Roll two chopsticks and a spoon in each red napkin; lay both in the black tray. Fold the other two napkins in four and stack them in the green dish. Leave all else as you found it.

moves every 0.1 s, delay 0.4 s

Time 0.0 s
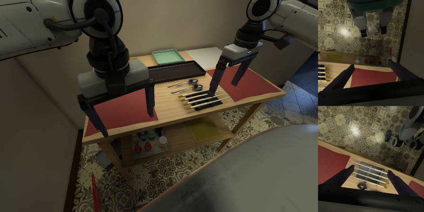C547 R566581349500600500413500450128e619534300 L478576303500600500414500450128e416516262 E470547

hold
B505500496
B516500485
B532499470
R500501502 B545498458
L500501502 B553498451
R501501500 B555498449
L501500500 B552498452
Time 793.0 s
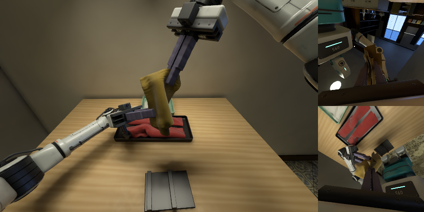C534 R506534324459585467566502425003e573514295 L499553321574452454562523575041e413578286 E500534

hold
hold
hold
L500500500500499500500
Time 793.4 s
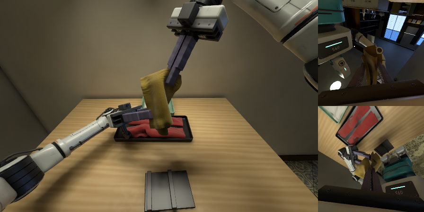C534 R506534324459585467566502425003e573514295 L499553321574452454562523575066e413578286 E500534

L500500500500498501500
L499501500499496502500
L499501501498492504503
L499502502498489505504
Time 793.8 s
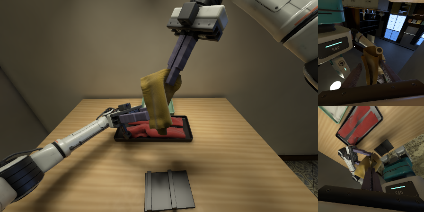C534 R506534324459585467566502425003e573514295 L499553321575452454562523575070e413578286 E500534

L499502502498488505500
L499502502498488505504
L498502501499491504500
L499501501499495503500
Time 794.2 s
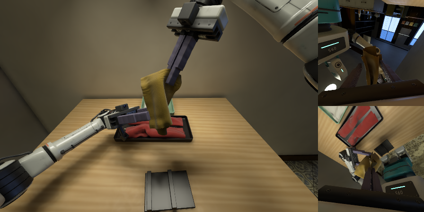C534 R506534324459585467566502425003e573514295 L499554321582455463551528581071e405579281 E500534

L500500500499498501500
L500500500
hold
L500500500
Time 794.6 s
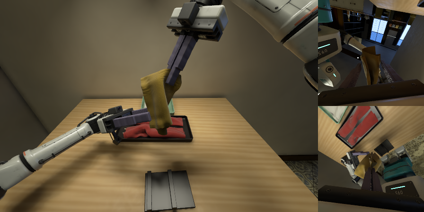C534 R506534324459585467566502425003e573514295 L498555322588460476538532587075e397579276 E500534

hold
hold
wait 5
L500499501
L500498501
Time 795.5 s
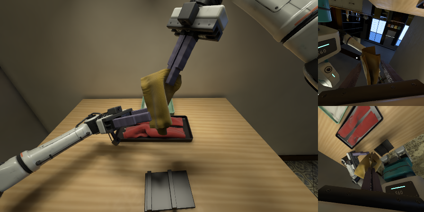C534 R506534324459585467566502425003e573514295 L498555322588460476538533587075e396579275 E500534

L500497502
L499496502
L499495503
L499495503
L499495503
L499495503
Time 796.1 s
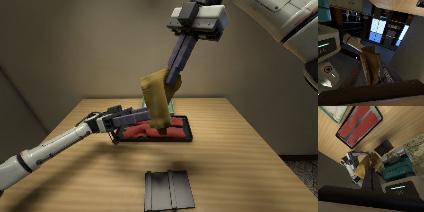C534 R506534324459585467566502425003e573514295 L498553322588460476538533587075e397578276 E500534

L500495502
L501496501500500500491
L501497500
L501498498500500500475
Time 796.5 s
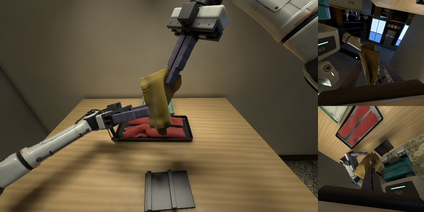C534 R506534324459585467566502425003e573514295 L498552323588460476538533587075e397578277 E500534

L500499496
L499499495500499500485
L498499496
L498499495500500500493
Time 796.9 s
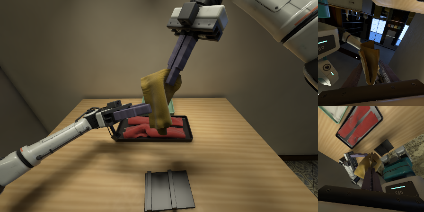C534 R506534324459585467566502425003e573514295 L498550324588460476538533587056e397577277 E500534

L498499497
L499500498
L499500499
hold
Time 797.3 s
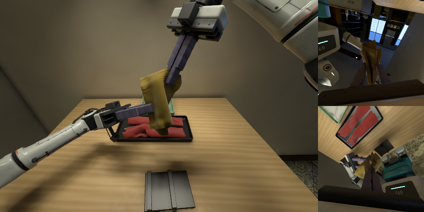C534 R506534324459585467566502425003e573514295 L498549322589460477537533587028e395577276 E500534

hold
L500500500500500500503
hold
L501500500500500500490
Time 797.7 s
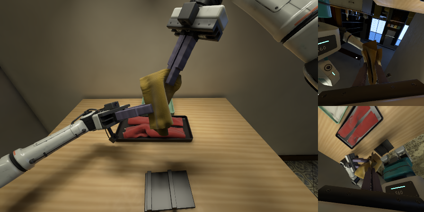C534 R506534324459585467566502425003e573514295 L497549321589460477537533587028e394577275 E500534

L501501499500500500490
L501503499500500500497
L501504498
L501505497
L501506497500501500500
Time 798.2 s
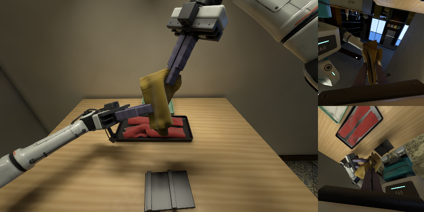C534 R506534324459585467566502425003e573514295 L497549321589460477537533587028e394577275 E500534

L501506497
L502505497500500500497
L501504497
L500503498
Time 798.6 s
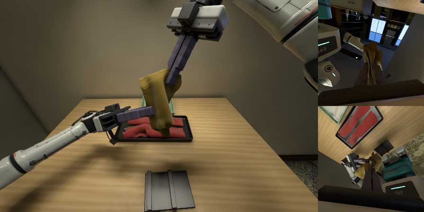C534 R506534324459585467566502425003e573514295 L498551320589460477538533587025e394578274 E500534

L500502499
hold
hold
hold
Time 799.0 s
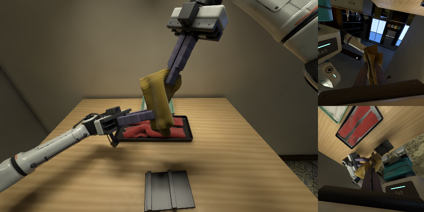C534 R506534324459585467566502425003e573514295 L498553319588460477538533587022e394579274 E500534

hold
L502500500500501500496
L503500499500501500490
hold
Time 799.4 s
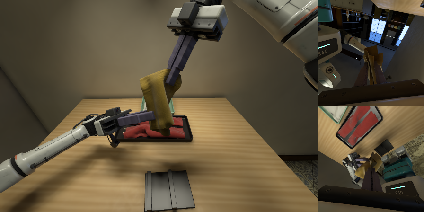C534 R506534324459585467566502425003e573514295 L498554319588460476538533587022e394579274 E500534

hold
hold
L500500500500500500495
hold
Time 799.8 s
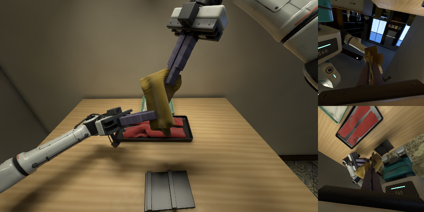C534 R506534324459585467566502425003e573514295 L499554318588460476539533586012e395579274 E500534

L500500500500500500504
hold
L500500500500500500495
hold
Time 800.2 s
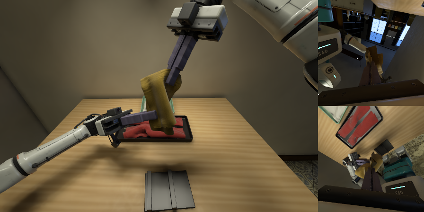C534 R506534324459585467566502425003e573514295 L499554318588460476539533586004e395579274 E500534

hold
hold
hold
hold
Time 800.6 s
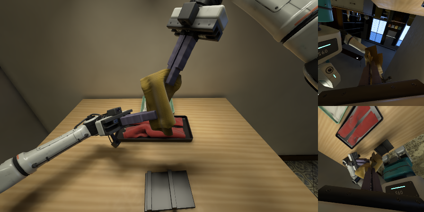C534 R506534324459585467566502425003e573514295 L499554318588460476539533586006e395579274 E500534

hold
hold
hold
hold
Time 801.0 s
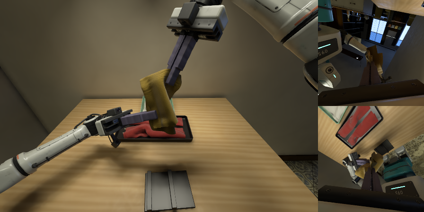C534 R506534324459585467566502425003e573514295 L499554318588460476539533586003e395579274 E500534

hold
hold
hold
hold
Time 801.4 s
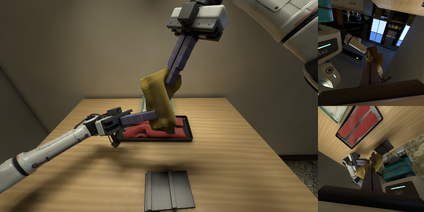C534 R506534324459585467566502425003e573514295 L499554318588460476539533586003e395579274 E500534

hold
L500500501501500501500
R501500501499501501500 L499500501501500503500
R502501501499502503500 L498500502502500506500
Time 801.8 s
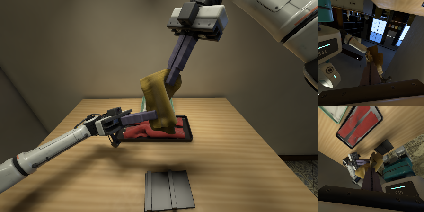C534 R506534324459585467566502425003e573514295 L499554318588460476539533586003e395579274 E500534

R502502501499503504500 L497500503502500508500
R503502501498503504500 L497500504503500509500
R503502502498503505500 L496500504504500510500
R503502502498503505500 L495500505504500511500
R503503502498503505500 L496500504504500512500
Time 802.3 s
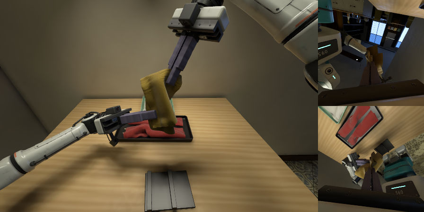C534 R506534325456584467564503423003e576516295 L498554319591466475537533587003e393575275 E500534

R503504502497504506500 L496500504504500512500
R503503502497504506500 L496500504503500511500
R503503502498503505500 L497499505503500511500
R502504502498503505500 L496499504504500511500
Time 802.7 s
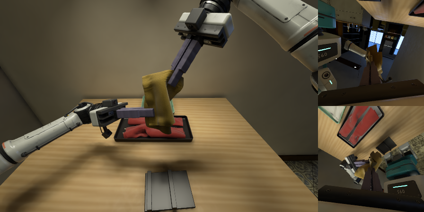C534 R507535325450580467561505421003e579519295 L497554321594479474532534588003e391570276 E500534

R502504501498503505500 L496499504504500511500
R503504502498504505500 L497499504504500511500
R502504502498504505500 L497499504504500511500
R502504502498503505500 L497498504503500511500
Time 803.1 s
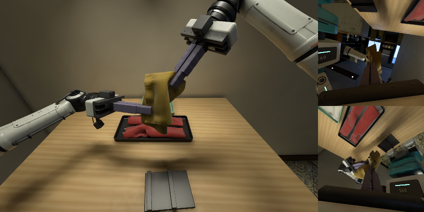C534 R508537326441574467555507417003e586525295 L495553323596499473526534590003e389559279 E500534

R502504502498503505500 L497498504503500511500
R502504502498503506500 L497498504504500511500
R502505502498503506500 L497499504504500512500
R502505502498504505500e512509495 L498499504504500512500
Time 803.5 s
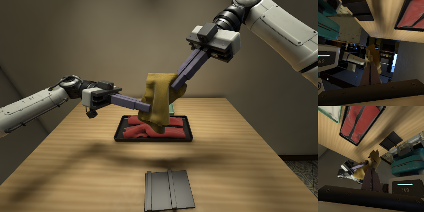C534 R509538327435569468551508414003e590529294 L494553324595514473521532592003e389554280 E500534

R501505503498504505500e511507495 L498498503504500511500e503479505
R501505502498503505500 L498498503504500511500
R501505502498503505500 L497497504504500511500
R501505502497503505500 L498498504503500511500
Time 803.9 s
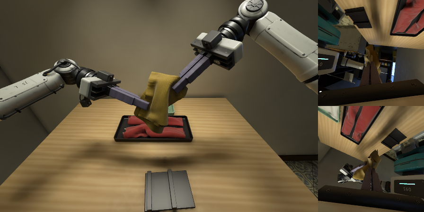C534 R510541328427561469545510411003e596534292 L492552326591534475515531594003e390544283 E500534

R501505503497504505500 L498498504503500511500
R501505503498504505500 L498498504504500511500
R501505502498503506500 L498498503504500511500
R501505502498503506500 L499497503504500511500
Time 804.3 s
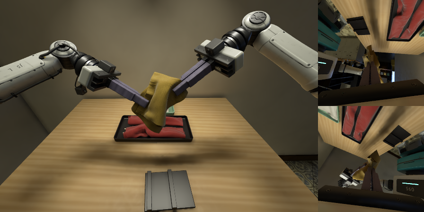C534 R510543329421554471540510409003e600539290 L491551328584550477510527596003e393535284 E500534

R500505503498504505500 L499497504504500512500
R500506503498504505500 L499497503504500512500
R500506503498503505500 L499497503504500511500
R500505503498503505500 L499498503504500511500
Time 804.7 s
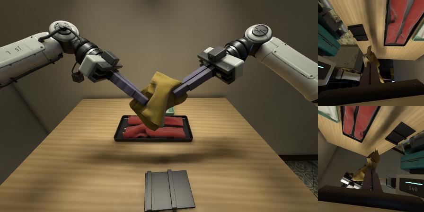C534 R511545330416548474535510407003e603543289 L490550329575562480507524597003e396530286 E500534

R499505503498504505500 L499498503504500511500
R499506503498504505500 L500497503503500511500
R500506503498503505500 L500498503503500511500
R500506503498503505500 L500498504504500511500
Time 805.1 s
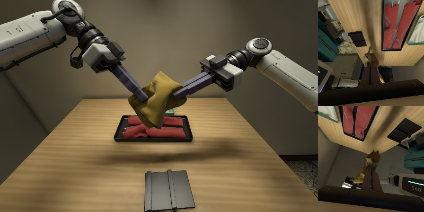C534 R511547331411539477528509405003e607549286 L490549331562577484502518598003e403520288 E500534

R499505503498504506500 L500497503504500511500
R498504503498504506500 L500497503504500511500
R498505503498503505500 L500497503504500511500
R498506503498503505500 L500498503504500511500
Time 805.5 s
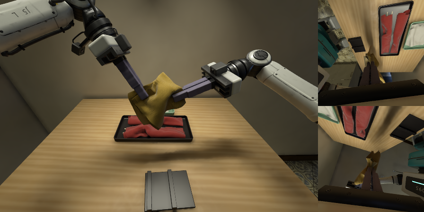C534 R511550332407532481523508403003e609553283 L490548332548587488500514599003e409514289 E500534

R498506503498504505500 L501498502504500511500
R499505503498504505500 L501498503504500511500
R498505503498503505500 L501498503504500512500
R498506504497503505500 L501497503504500511500
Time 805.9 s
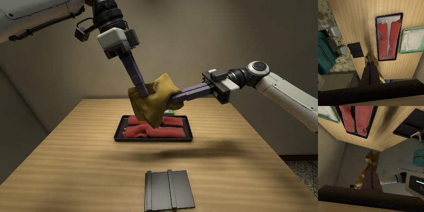C534 R510552334404524485517507402003e610558281 L490547333533594493498508600003e417508289 E500534

R498505504498503505500 L501498502504500511500
R498504504498504505500e498517494 L501498502504500511500
R497505503498504505500 L502498502504500511500
R497505503498503506500 L502498502503500511500e524489495
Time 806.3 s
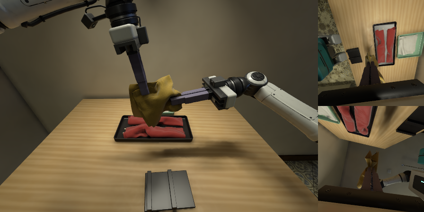C534 R509554335402516489511504401003e611563279 L490546335516599499498502600003e426503289 E500534

R497504503498503505500e497514496 L502499502503500510500
R497503503498503504500e496514496 L502498502503500508500e518491494
R498502502 L501499502502500506500
R499501501500501502500 L500500501502500503500
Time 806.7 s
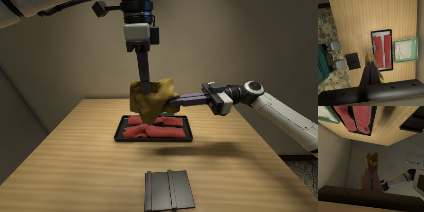C534 R508557337400508494506502400003e610569276 L491545335500600504498496600003e436499288 E500534

L500501501501500501500
hold
hold
hold
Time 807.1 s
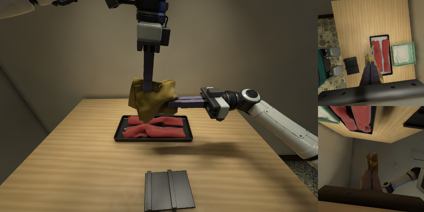C534 R507558338400503498502500400003e609573275 L491544336488599507498492600003e442496286 E500534

hold
hold
hold
hold
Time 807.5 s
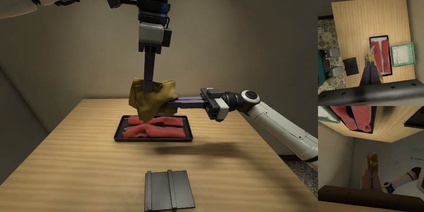C534 R507558338400502498502500400003e609574275 L491544336488599508498492600003e442496286 E500534

hold
R500501500500500500504
R500502500500500500506
R499502500
R499502501500500500511
R498503501
R498503501500500500507
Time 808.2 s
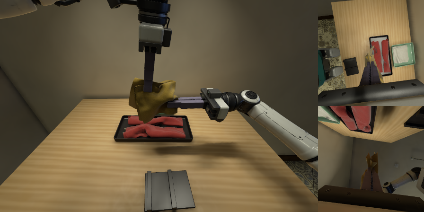C534 R507558338400502498502500400003e609574275 L491544336488599508498492600003e442496286 E500534

R498501501
R498499501500500500503
R498499501
hold
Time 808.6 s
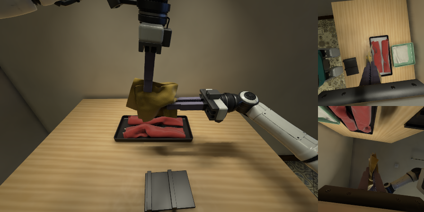C534 R506559338400502498502500400021e609574275 L491544336488599508498492600003e442496286 E500534

hold
R500499500
hold
hold
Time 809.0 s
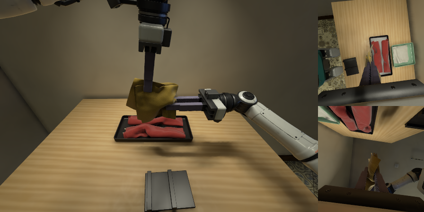C534 R505559338400502498502500400024e608574276 L491544336488599508498492600003e442496286 E500534

hold
R500501500500500499507
R500501500500500498526
R500501499499500496500
R500501498499500495529
R500500499500500494500
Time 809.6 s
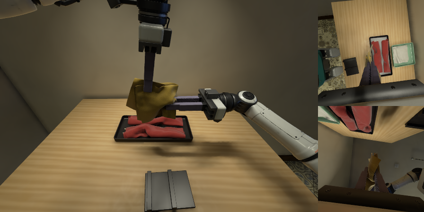C534 R505559338400502498502500400024e608574276 L491544336488599508498492600003e442496286 E500534

R501500499501500494503
R501500499500500494500
R501500499500500494503
R501500500500500494500
